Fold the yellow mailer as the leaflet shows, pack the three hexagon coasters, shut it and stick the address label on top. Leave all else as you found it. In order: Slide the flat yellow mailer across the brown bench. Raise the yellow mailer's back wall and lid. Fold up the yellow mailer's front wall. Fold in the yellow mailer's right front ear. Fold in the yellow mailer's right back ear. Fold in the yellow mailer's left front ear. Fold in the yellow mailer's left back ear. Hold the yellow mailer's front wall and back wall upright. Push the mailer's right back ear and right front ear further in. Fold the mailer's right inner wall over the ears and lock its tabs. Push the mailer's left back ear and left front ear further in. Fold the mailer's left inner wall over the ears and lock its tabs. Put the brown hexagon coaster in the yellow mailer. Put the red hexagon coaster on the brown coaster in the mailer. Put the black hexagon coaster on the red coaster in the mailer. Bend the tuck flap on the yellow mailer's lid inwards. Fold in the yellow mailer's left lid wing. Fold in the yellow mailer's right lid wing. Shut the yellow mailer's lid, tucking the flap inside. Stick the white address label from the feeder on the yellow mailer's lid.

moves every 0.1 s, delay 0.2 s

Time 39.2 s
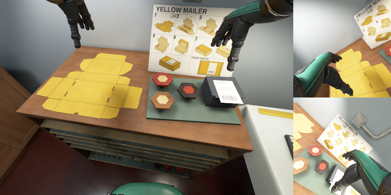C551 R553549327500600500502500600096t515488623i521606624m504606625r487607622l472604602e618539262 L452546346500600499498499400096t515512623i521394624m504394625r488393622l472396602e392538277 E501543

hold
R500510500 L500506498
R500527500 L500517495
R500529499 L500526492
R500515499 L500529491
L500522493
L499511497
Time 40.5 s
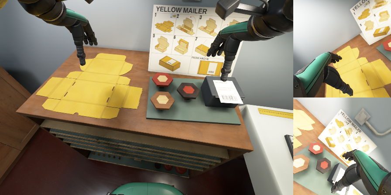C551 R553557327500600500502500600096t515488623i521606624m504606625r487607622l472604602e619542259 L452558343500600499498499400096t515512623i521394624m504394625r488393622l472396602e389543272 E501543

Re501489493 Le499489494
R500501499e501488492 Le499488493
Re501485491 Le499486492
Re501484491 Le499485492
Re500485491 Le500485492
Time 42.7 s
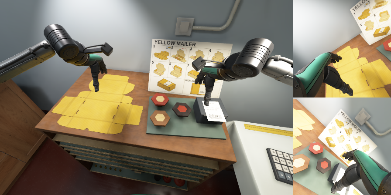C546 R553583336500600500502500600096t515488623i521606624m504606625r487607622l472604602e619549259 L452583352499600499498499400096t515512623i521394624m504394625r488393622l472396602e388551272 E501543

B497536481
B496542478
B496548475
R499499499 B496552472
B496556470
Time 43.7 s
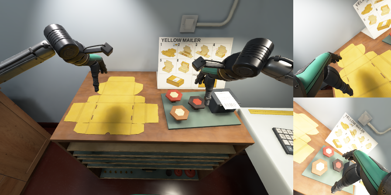C546 R553582336500600500502500600096t515488623i521606624m504606625r487607622l472604602e617549258 L453582352499600499498499400096t515512623i521394624m504394625r488393622l472396602e386551274 E501543

B496549474
B496544477
B497537481
B497530485
B498522488
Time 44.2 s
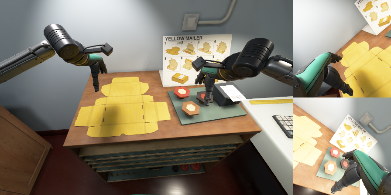C546 R554582336500600500502500600096t515488623i521606624m504606625r487607622l472604602e620549260 L453583352500600499498499400096t515512623i521394624m504394625r488393622l472396602e389551273 E501543

B499514492
hold
hold
hold
hold
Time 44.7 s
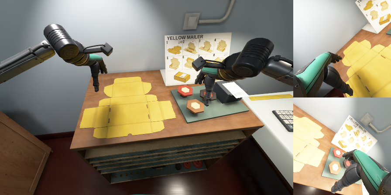C546 R554582336501600500502500600096t515488623i521606624m504606625r487607622l472604602e620549259 L453583352500600499498499400096t515512623i521394624m504394625r488393622l472396602e389551273 E501543

hold
hold
E499509
E497528
E495546
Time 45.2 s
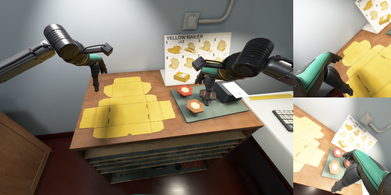C546 R553582336500600500502500600096t515488623i521606624m504606625r487607622l472604602e620549259 L453583352500600499498499400096t515512623i521394624m504394625r488393622l472396602e389551272 E501543

E495549
hold
hold
hold
hold
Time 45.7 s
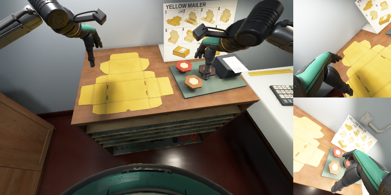C557 R551579339500600500500500600096t515488623i521606624m504606625r487607622l472604602e619545264 L450579353499600499500499400096t515512623i521394624m504394625r488393622l472396602e387547273 E500554

hold
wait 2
Lt502499500i500499499
Lt527482502i501494497m500494499r500498500
Lt554452492i503477488m500480496r499489496l498497498
Lt556424473i504470481m500466488r497476488l495493495
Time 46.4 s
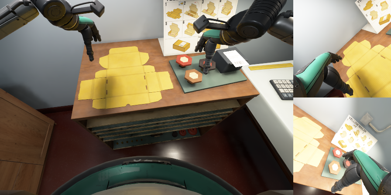C557 R551578339500600500500500600096t515488623i521606624m504606625r487607622l472604602e619545264 L450578354499600499500499400096t517511623i521394624m504394625r488393622l472396602e387547273 E500554

Lt525412455i504473480m500467484r496472483l491486489
Lt489428458m500479486l490484486
Lm500490491r498488490l493489489
Lt488485490m500492492r499492492
Lt492494497i500499499r499494494l499499499
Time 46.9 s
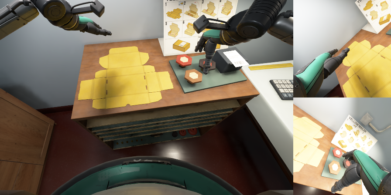C557 R551578339500600500500500600096t515488623i521606624m504606625r487607622l472604602e619545264 L450578354499600499500499400035t568406579i526360601m504353609r484363605l462381591e387547273 E500554

Lt495498500l499497497
L500501500499502500500l500499498
L500502499499504501500t498499500i500499499e502506500
L499503498498508502500e503511499
L498505498496511502500l499496495e503515498
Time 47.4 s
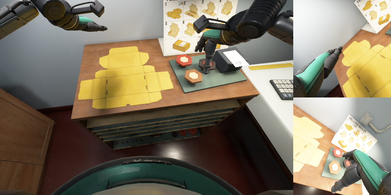C557 R551578339500600500500500600096t515488623i521606624m504606625r487607622l472604602e619545265 L450579354499600499498499400029t555396575i526359600m504347602r482355598l461380589e387547273 E500554

L496507498495514502500i501499499e505518498
L494510497495517502500t501501500e505522495
L490512496496520502500e506525492
L485516495496521502500t500500501i500499499e506528489
L480519493496522501500e507530486
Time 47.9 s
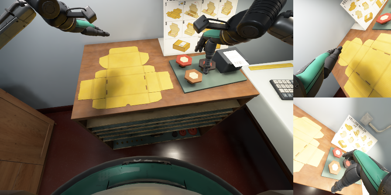C557 R551578339500600500500500600096t515488623i521606624m504606625r487607622l472604602e619545264 L448582352495600492474491404029t556396574i527357598m504347602r482355598l461380589e389555272 E500554

L476522492497523499500e507531483
L471525490499522498500i500500499e507531479
L467529487500520498500e507529476
L464530485501519498500e507526475
L464529483502517497500i500501500e507522475
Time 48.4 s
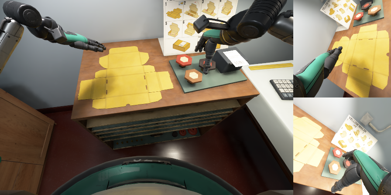C557 R551578339500600500500500600096t515488623i521606624m504606625r487607622l472604602e619545264 L436593347493599490440488421029t556396575i527358599m504347602r482355598l461380589e393570263 E500554

L465529482502514497500i500497496e506519475
L467526482503511498500e505515477
L471523483503509499500e504512480
L477518485502507500500e503509484
L485513489501505500500i500501500e502506489
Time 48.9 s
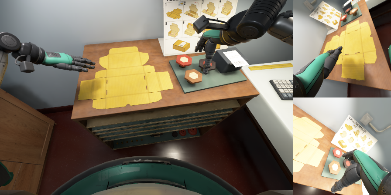C557 R551578339500600500500500600096t515488623i521606624m504606625r487607622l472604602e619545264 L418608339497600496421495439028t556396575i526359601m504347602r482355598l461380588e396581250 E500554

L491507494i500497496e501503494
L496502498500501500500
hold
Li501497496
Li500501500
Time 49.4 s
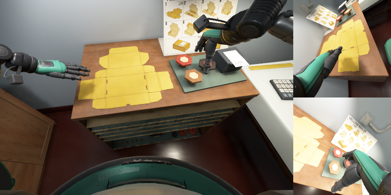C557 R551578339500600500500500600096t515488623i521606624m504606625r487607622l472604602e619545264 L412613334497600498417497444028t556396575i526359601m504347602r482355598l461380588e397584245 E500554

Rt502501500i500501500 Li501497496
Rt524515503i501509496m500505499r500501500
Rt552545494i502520490m500517497r499510496l499503498
Rt557573475i505535476m500530490r498521491l496505496 Li500497496
Rt529588456i505532475m500537481r496525487l491512490 Li500501500
Rt494573458i503518483m501528481r496525482l489518483 Li500497496
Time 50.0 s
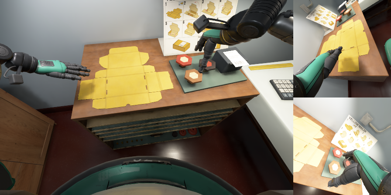C557 R551578339500600500500500600095t541503625i522613621m504613625r487609621l472605602e619545265 L412613335497600498417496444028t556396575i527359600m504347602r482355598l461379588e397584245 E500554

Rt480544474m501514488r497516486
Rt483519489i501502497m500506494r499511489l496508491
Rt490507497i500501499l499503496
Rt494503499i500501499r500502498 Li500501500
R500500501500499499500t497502499 Li500497496
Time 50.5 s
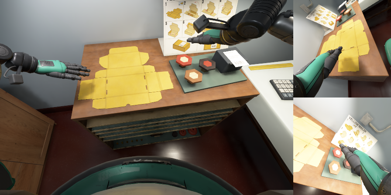C557 R551578339500600500500500600030t560601576i526641601m504652603r483644598l461621588e619545265 L412613335497600498417496444028t556396575i526359600m504347602r482355598l461379588e397584245 E500554

R499500504499496498500i500502497
R497500507499493497500i500501498e494507507
R496501510498489496500t501500500e492512509 Li501497496
R496503513498486495500i500501499e489515511 Li500501500
R495504515497483494500t499500500i500501499e486518513 Li501497496
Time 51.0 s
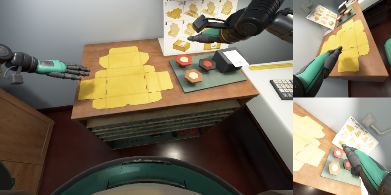C557 R550578341504600499493501600028t556604574i526640601m504653602r483645598l461620588e617547267 L412613335497600498417496444028t556396575i526359600m504347602r482355598l461379588e397584245 E500554

R494505517497481494500e483521514
R494508517497479494500i501502498e480524514
R493512517496477495500i501503496e478526512 Li500497496
R494516517496475497500e476528510 Li500501500
R494520515496474498500i500501499e474529508 Li500497496
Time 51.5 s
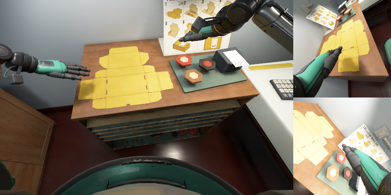C557 R548581348514599496465509593029t555604574i526641600m504653602r483645598l461621588e610555273 L412613335497600498417496444028t556396575i527359600m504347602r482355598l461379588e397584245 E500554

R494525512497474500500i500500499e473530505
R494527509497474502500e472529503
R494530506498475503500i500501498e472527500
R493533503498476504500i500502498e473525498 Li500501500
R492533501499478506500e474522497 Li500497497
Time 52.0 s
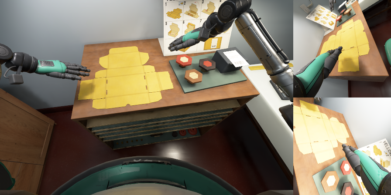C557 R545591356517598496428515567029t555604574i527642599m504653602r483645598l461621588e596570277 L412613335497600498417496444028t556396575i526359600m504347602r482355598l461379588e397584245 E500554

R492532498499481506500e477520496
R492528497500484506500e480517495
R493523496500488505500e484513496 Li500500499
R494517496500491504500e488509496 Li500500499
R496511497500495503500e493506497 Li500500499
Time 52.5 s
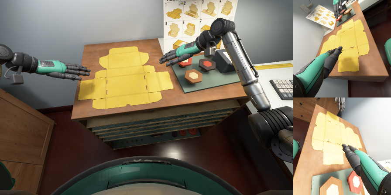C557 R541609356507600498406507534030t555604574i527644597m504653602r483645598l461621588e582583275 L412613335497600498417496444029t556396575i526357598m504347602r482355598l461379588e397584245 E500554

R498505499e496503499 Li501497496
R500501500500499500500
Ll500501500
R500500500500500500500
Li500497496l499498497
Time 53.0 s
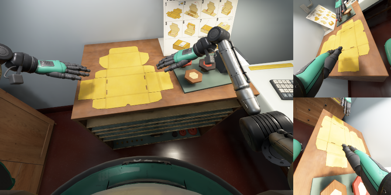C557 R539613355503600499404504527030t555604574i527644597m504653602r483645598l461621588e580584274 L412613335497600498417496444028t556396575i526360601m504347602r482355598l461379588e397584245 E500554

R500508500500500498500 L501508500499500502500l499496495
R500519499499500496500 L501520500498500504500
R499529499498500494500 L500529500496500505500
R499532500498500493500 L500532500496500506500
R500528500499500494500l499502497 L500528501497500505500
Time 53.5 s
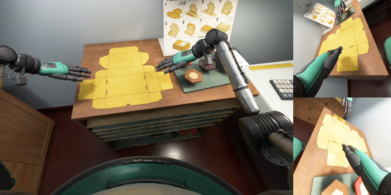C557 R539617355506600498404506527030t555604574i527644597m504653602r483645598l461621588e580584274 L412617335494600497418494444028t556396575i526360601m504347602r482355598l461380589e397584245 E500554

R500522500 L501522500
R500518499 L500518500
R500518499 L500517500
R500514499 L500513500
R500510499m500497504
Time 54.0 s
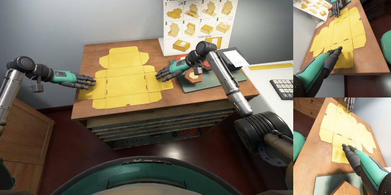C557 R539630356513599497405513527031t555604574i527644597m504656599r483645598l460621588e577586274 L412631334488599492418486444028t556396575i526360601m504347602r482355598l461380589e399586246 E500554

Ri500500499 Lm501501501
Rm501496506
Ri500499501m501495507 L500502501
Rm501494507 L500505501
Rm501494508 L500509501m501501502
